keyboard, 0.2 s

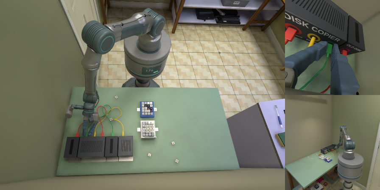R -295 982 184, -17 63 -76, -96 -27 -1, 15. Base. Camera 1039, 6 90 43, 100 -6 0

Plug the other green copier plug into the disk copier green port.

> r1 w2 x14
